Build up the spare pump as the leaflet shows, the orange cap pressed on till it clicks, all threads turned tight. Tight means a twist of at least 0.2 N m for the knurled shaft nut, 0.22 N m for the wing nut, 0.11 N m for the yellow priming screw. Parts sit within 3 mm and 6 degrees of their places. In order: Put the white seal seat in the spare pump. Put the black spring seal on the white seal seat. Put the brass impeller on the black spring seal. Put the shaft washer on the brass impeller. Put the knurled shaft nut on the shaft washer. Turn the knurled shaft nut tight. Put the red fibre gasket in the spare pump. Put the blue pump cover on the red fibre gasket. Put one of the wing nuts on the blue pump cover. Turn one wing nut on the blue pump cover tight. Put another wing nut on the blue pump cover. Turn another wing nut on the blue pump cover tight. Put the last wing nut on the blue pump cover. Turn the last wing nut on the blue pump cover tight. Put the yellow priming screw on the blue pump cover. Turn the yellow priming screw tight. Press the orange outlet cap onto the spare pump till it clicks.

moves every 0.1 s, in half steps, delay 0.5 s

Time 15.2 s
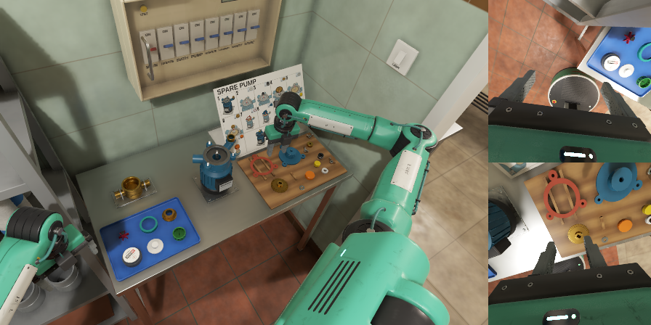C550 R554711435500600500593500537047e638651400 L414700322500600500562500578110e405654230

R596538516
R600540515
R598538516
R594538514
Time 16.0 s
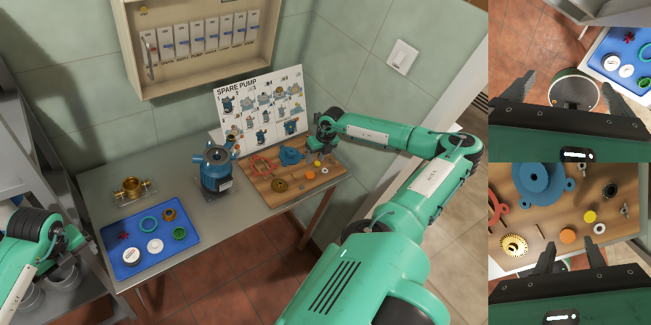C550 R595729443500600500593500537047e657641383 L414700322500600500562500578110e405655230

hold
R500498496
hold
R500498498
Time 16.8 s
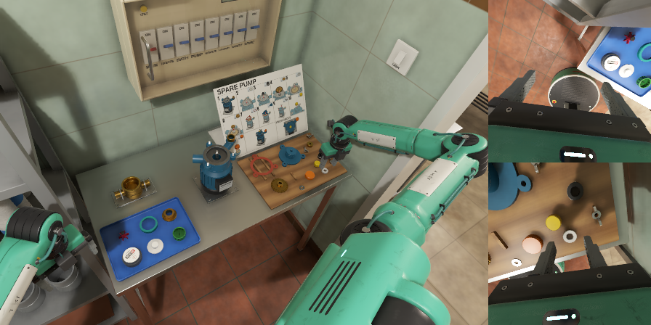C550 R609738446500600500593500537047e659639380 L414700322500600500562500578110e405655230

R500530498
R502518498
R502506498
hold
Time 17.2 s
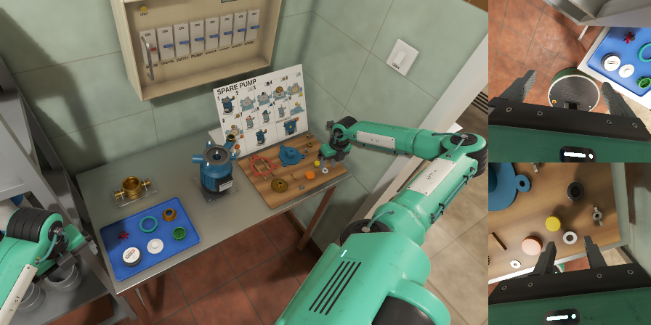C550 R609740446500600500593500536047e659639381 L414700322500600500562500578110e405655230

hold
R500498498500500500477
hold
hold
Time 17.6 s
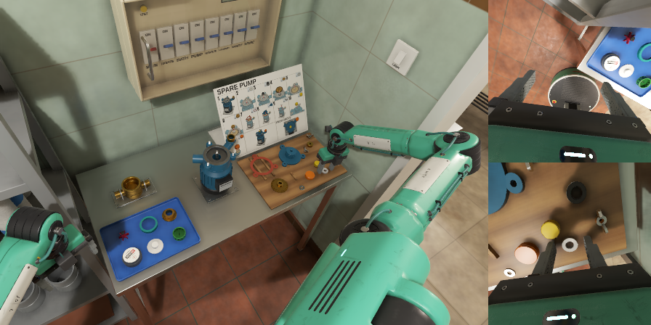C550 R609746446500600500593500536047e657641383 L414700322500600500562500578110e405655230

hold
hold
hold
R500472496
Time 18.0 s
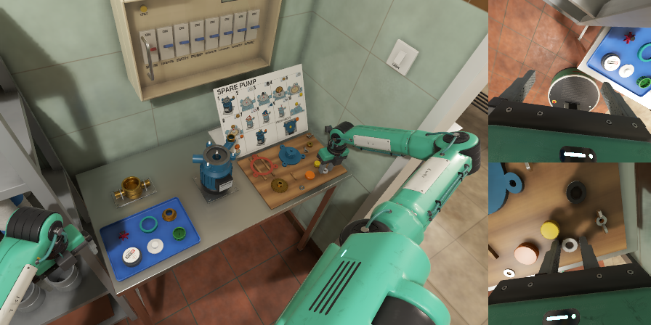C550 R609746446500600500593500536026e657641383 L414700322500600500562500578110e405655230

R495446494e512494485
R477434492e511498487
R453438489e502504498
R424444486e491512513
R404450482
R395452479
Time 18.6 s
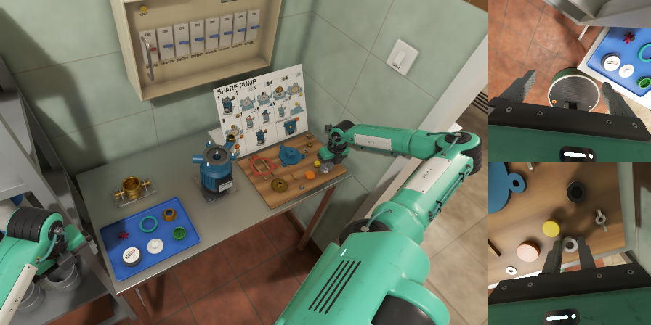C550 R609743446500600500593500536026e657640382 L414700322500600500562500578110e405655230

R395454477
R395452477
R395452477
R395452479
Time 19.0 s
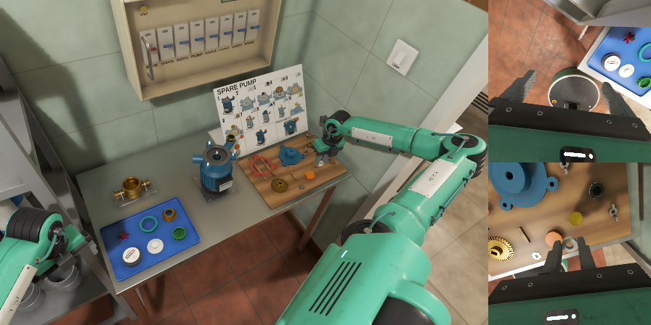C550 R597730444500600500593500537026e659640381 L414700322500600500562500578110e405655230

R395454479
R395454477
R395452477
R395452477
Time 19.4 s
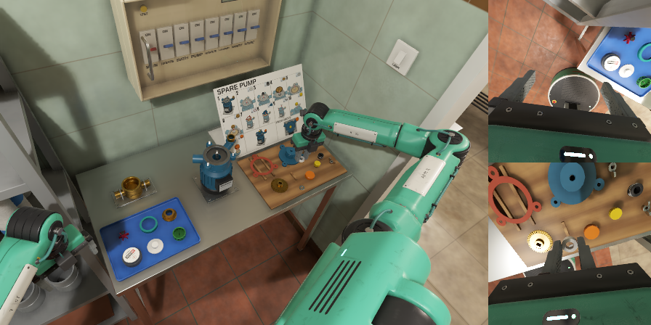C550 R575721439500600500593500537026e653644388 L414700322500600500562500578110e405654230

R395452479
R395452479
R395452477e404512542
R395454477e398502539
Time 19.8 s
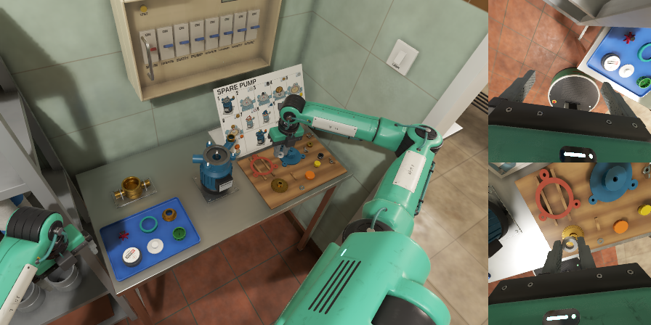C550 R553711435500600500593500537026e641650398 L414700322500600500562500578110e405654230

R395456477e395502533
R393460477
R395470477
R415492481
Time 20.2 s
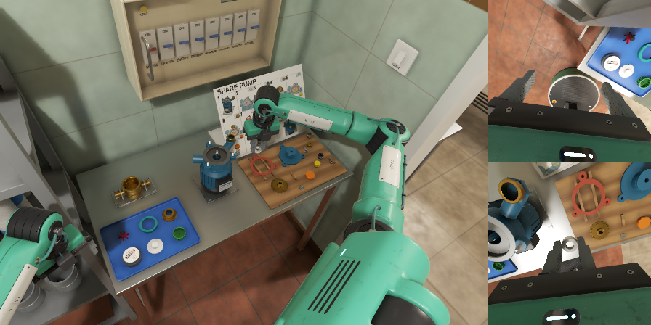C550 R531701431500600500593500537026e624655407 L414700322500600500562500578110e405654230

R442512486
R471514493
R492508497
hold
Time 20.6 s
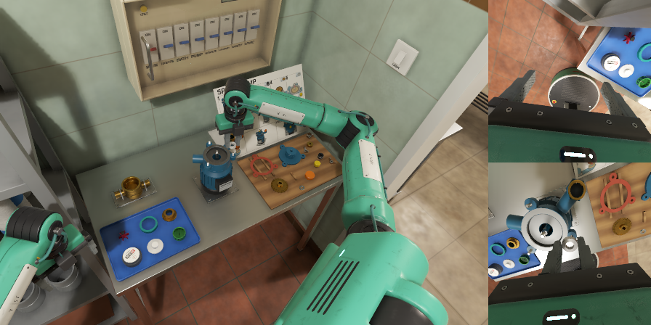C550 R508693426500600500593500537026e602656414 L414700322500600500562500578110e405654230

hold
hold
R504508502
R509516505
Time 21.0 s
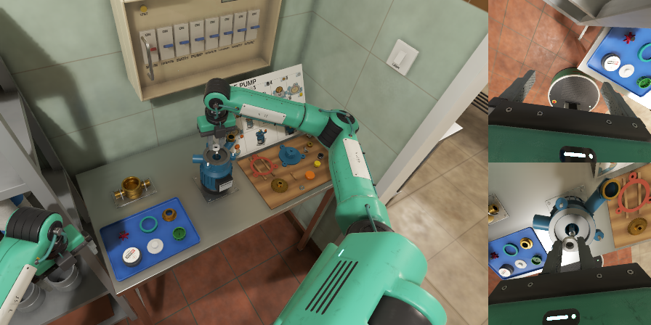C550 R497695424501600500593499537026e589657416 L414700322500600500562500578110e405654230

R506516503
R502508500
R500512496
R500520496
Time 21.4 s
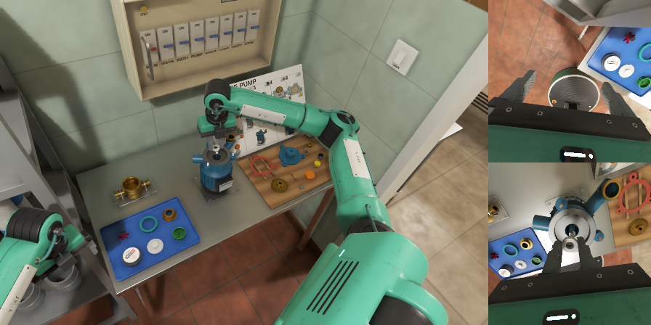C550 R497695424500600500593500537026e589657416 L414700322500600500562500578110e405654230

R502524498
R502522498
R502518498
R500516498
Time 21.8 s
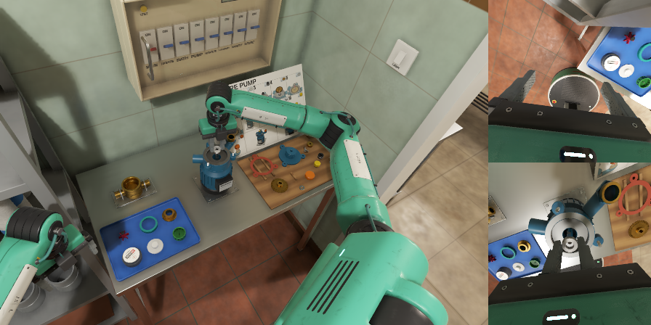C550 R498699425500600500593500537026e590658416 L414700322500600500562500578110e405654230

R500516498
R500516498
R502510498
R502502496500500500511
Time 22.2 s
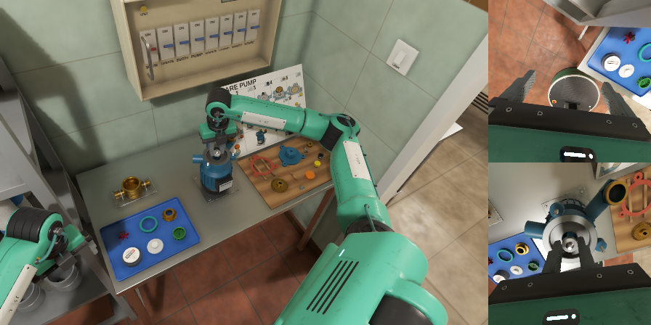C550 R498704425500600500593500537026e591660415 L414700322500600500562500578110e405654230

hold
hold
hold
hold
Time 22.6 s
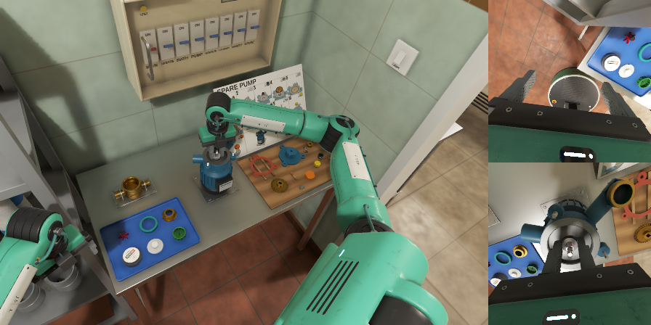C550 R498708425500600500593500537026e591661415 L414700322500600500562500578110e405654230

hold
hold
hold
R500474498
R502450500500500500507
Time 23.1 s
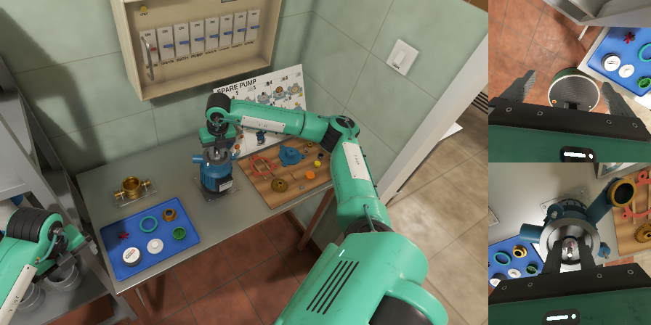C550 R498708425500600500593500537036e591661415 L414700322500600500562500578110e405654230

R514438502500502500500
R531444507
R560464518500504500500
R588488529500504500500
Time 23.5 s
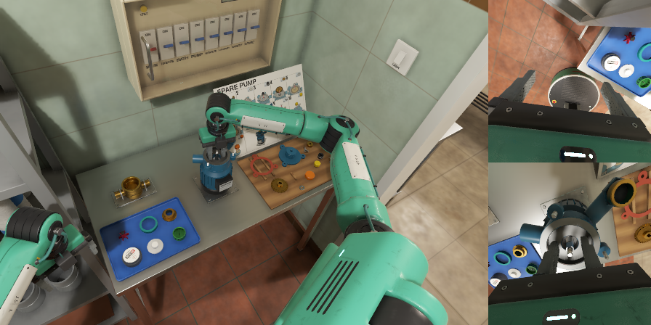C550 R498708425500600500593500537037e591661415 L414700322500600500562500578110e405654230

R604504533500504500500
R604512533500504500500
R600524532500504500500
R596532532500504500500
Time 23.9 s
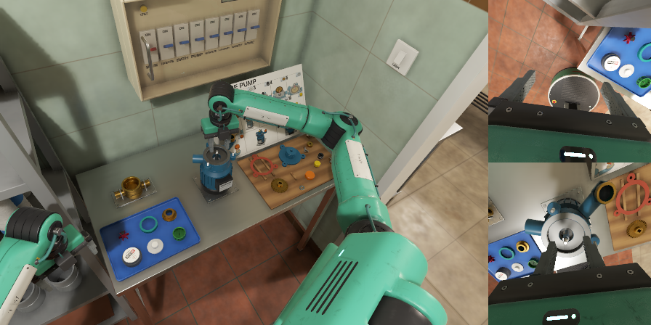C550 R501697426500600500593500536044e593658415 L414700322500600500562500578110e405654230

R596538532500504500500
R596538532500504500500
R596538530500504500500
R596538530502504500500
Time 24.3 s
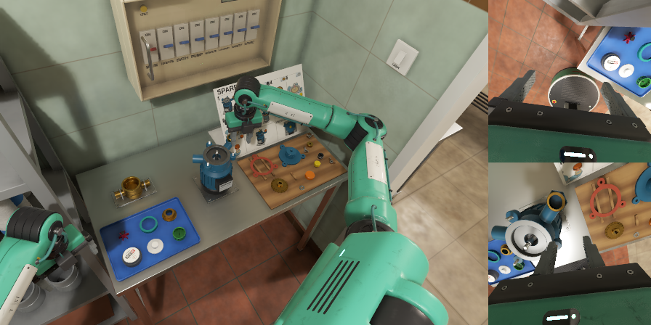C550 R521697433500600500594500533044e611656412 L414700322500600500562500578110e405654230

R596538530502506498500
R596538532
R596540532500504500500
R596540530500504500500
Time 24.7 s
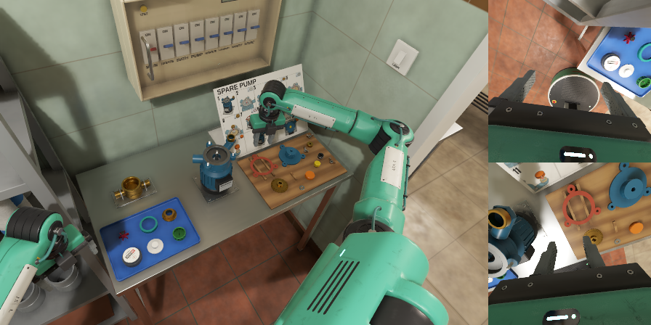C550 R541705441500600500595501530044e628655406 L414700322500600500562500578110e405655230

R596538530500504500500
R596538530500504500500
R596538532502504500500
R596538530502504500500
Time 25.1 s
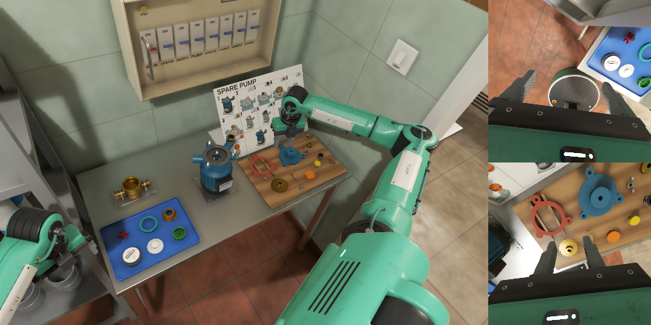C550 R561714448500600500596500527044e640651398 L414700322500600500562500578110e405655230

R596538530502506500500
R592538528e508502495
R571540525500504500500
R548540515
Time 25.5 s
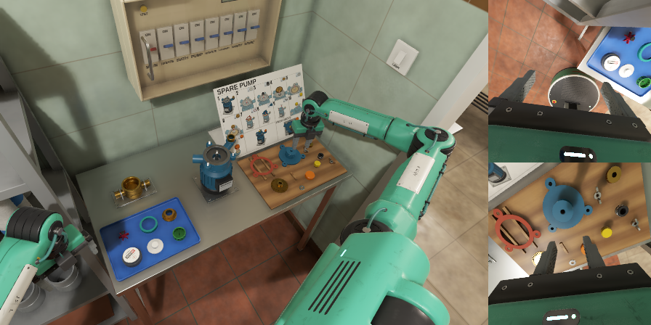C550 R581723456500600499597500524044e648647393 L414700322500600500562500578110e405655230

R523528506
R508510499502500498500
hold
hold
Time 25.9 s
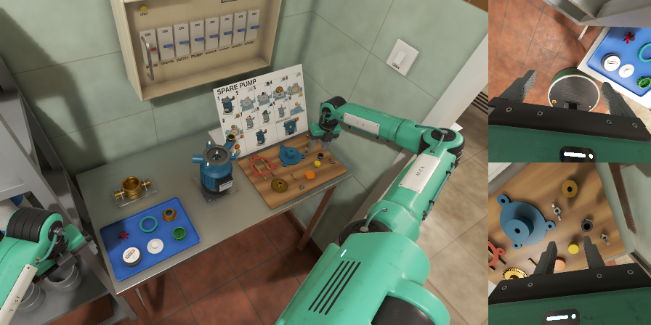C550 R601732463500600500598500521044e651645390 L414700322500600500562500578110e405655230

hold
hold
R500510498
R500520498
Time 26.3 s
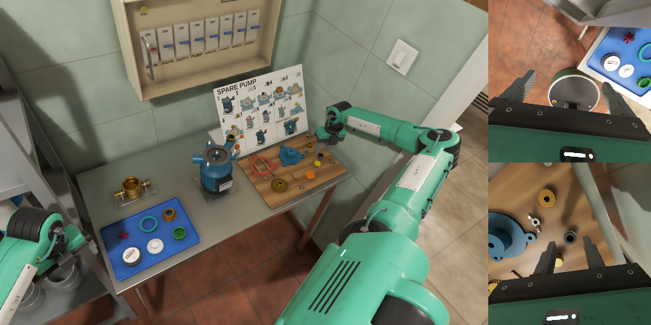C550 R608738465500600500598500520044e650646390 L414700322500600500562500578110e405655230

R500526500
R502522500
R502516498
hold
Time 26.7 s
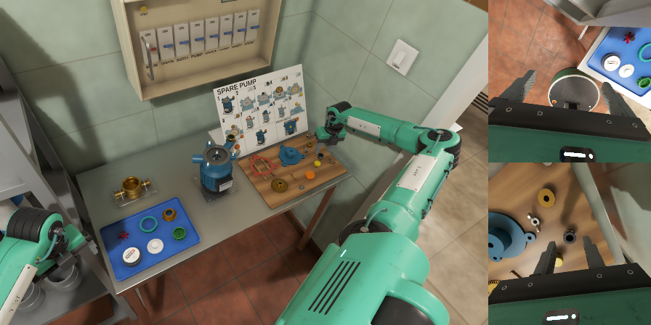C550 R608738465500600500598500520044e650646390 L414700322500600500562500578110e405655230

hold
R500496496500500500460
R500498496500500500460
R500498498500500500460
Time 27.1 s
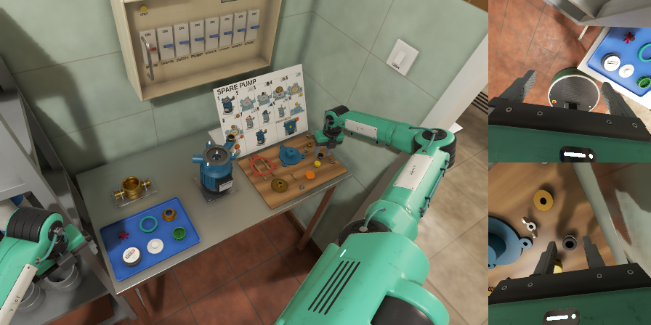C550 R608744465500600500598500520044e649647392 L414700322500600500562500578110e405655230

R500498498500500500477
hold
hold
hold
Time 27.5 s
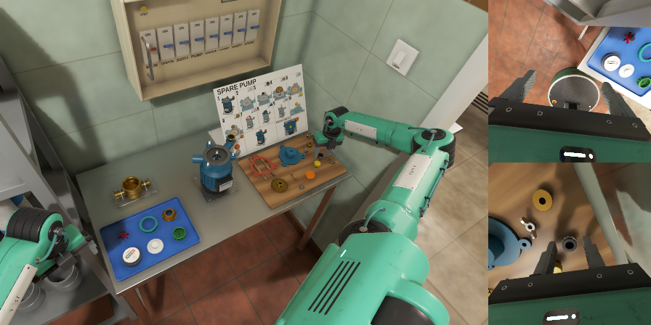C550 R608744465500600500598500520033e648647392 L414700322500600500562500578110e405655230

hold
R493474495
R481450490
R454440481
R427444472
R410448467
R404450464
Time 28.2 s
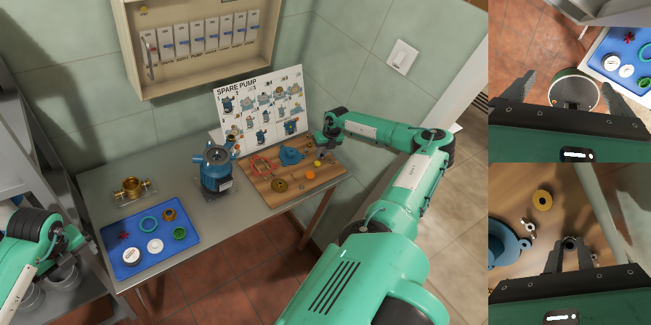C550 R608744465500600500598500520022e648647392 L414700322500600500562500578110e405655230

R403452462
R403452462
R402450464
R402450464
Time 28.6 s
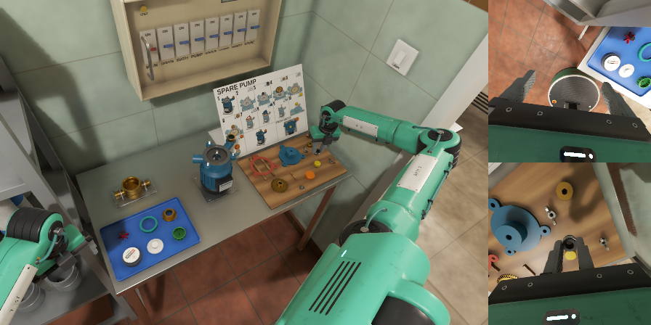C550 R598734462500600500598500520022e650646391 L414700322500600500562500578110e405655230

R403452462
R403452462e451518535
R403452462e448514538
R404452464e438510539
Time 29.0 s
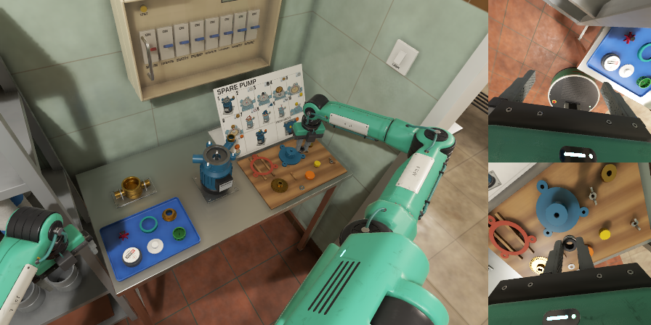C550 R578724454500600500598500520022e646648394 L414700322500600500562500578110e405655230

R402450464e434514537
R401450462
R403452462
R403452462
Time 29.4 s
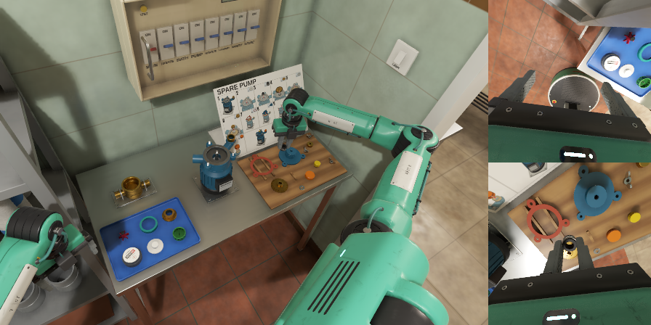C550 R558714447501600500598499520022e638652400 L414700322500600500562500578110e405654230

R403454462500500502500
R401458462
R399464461
R399474461
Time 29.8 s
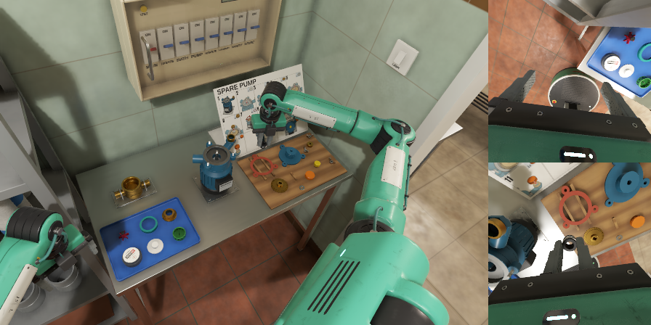C550 R537704439501600500598499520022e625654407 L414700322500600500562500578110e405655230

R420496468
R445516478
R475518489
R493510495
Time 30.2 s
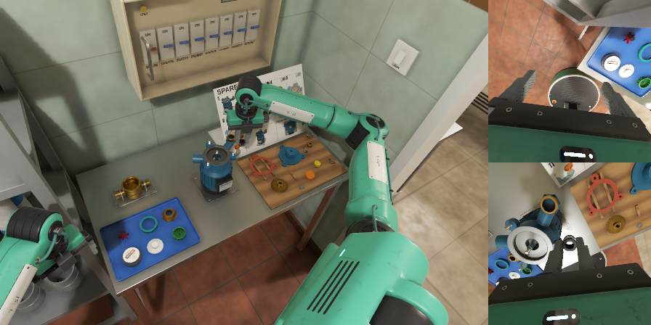C550 R517695432500600500598500520022e607656413 L414700322500600500562500578110e405654230

hold
hold
hold
R500502498
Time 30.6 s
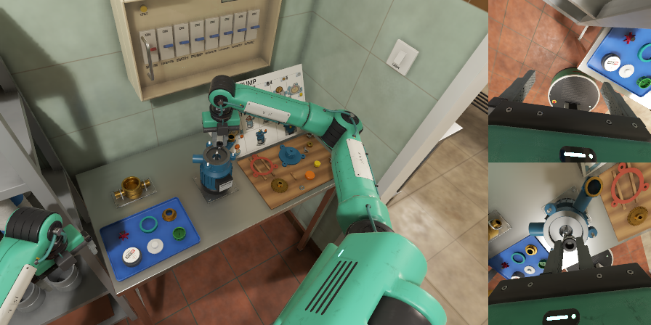C550 R499694425500600500598500520022e591657416 L414701322500600500562500578110e405654230

R500510500
R502520498
R502526498
R502526498
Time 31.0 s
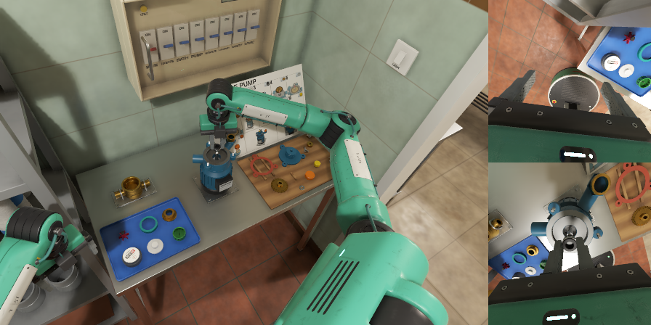C550 R498695425500600500598500520022e590658416 L414700322500600500562500578110e405654230

R502526498
R500524498
R500522498
R500518498
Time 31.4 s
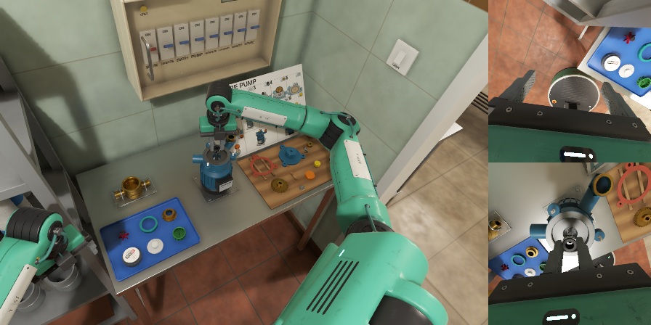C550 R498699425500600500598500520022e590659416 L414700322500600500562500578110e405654230

R502516498
R502510498
R500504498500500500512
hold
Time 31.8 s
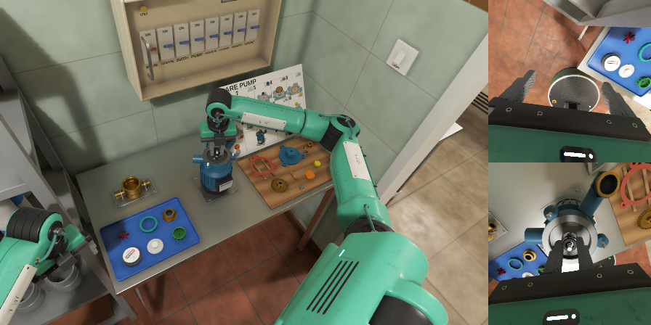C550 R498704425500600500598500520022e591661415 L414700322500600500562500578110e405654230

hold
hold
hold
hold
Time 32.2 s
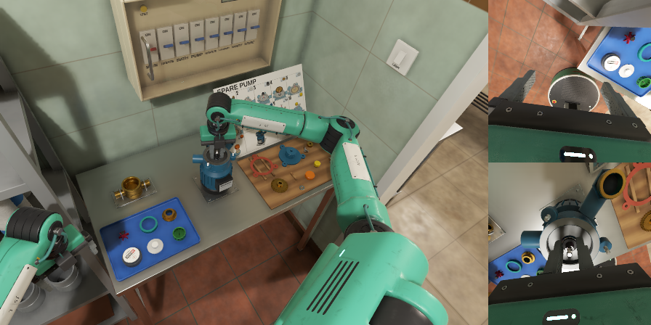C550 R498708425500600500598500520022e591662415 L414700322500600500562500578110e405654230

R502472496
R506446495500500500510
R528436497e518474500
R556444496e544472497
R584466495
R600492495
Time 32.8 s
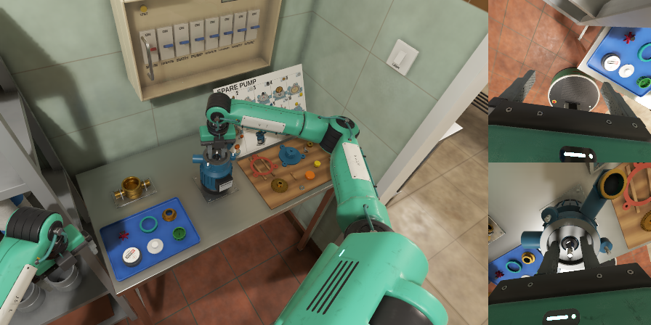C550 R498707425500600500598500520034e591662415 L414700322500600500562500578110e405654230

R602516497
R596532496
R586550495
R578564496
